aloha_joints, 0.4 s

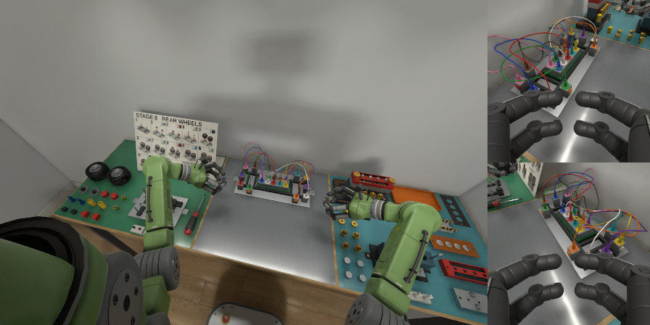R joints 29 -18 65 53 97 -119 50, 534 -211 1005, 40 73 -56, 88 -48 -1, 12, tips 18 -14 130, 18 14 131, -18 14 130, -18 -14 131. L joints 26 -15 61 56 96 -118 50, 544 190 1007, 38 -74 -56, -89 -45 -1, 12, tips 19 14 130, 18 -14 130, -18 -14 131, -18 14 131. Torso joints 785. Base. Camera 110 16 1630, 65 14 -75, 21 -98 0
[0.452, -0.263, 1.067, 0.983, 1.680, -2.058, 0.877, 0.10, 0.019, 0.014, 0.130, 0.018, -0.014, 0.130, -0.018, -0.014, 0.131, -0.018, 0.014, 0.131, 0.507, -0.309, 1.139, 0.929, 1.690, -2.074, 0.864, 0.10, 0.018, -0.014, 0.130, 0.018, 0.014, 0.131, -0.018, 0.014, 0.130, -0.018, -0.014, 0.131, 0.785, 0.000, 0.000, 0.000]

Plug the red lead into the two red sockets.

done
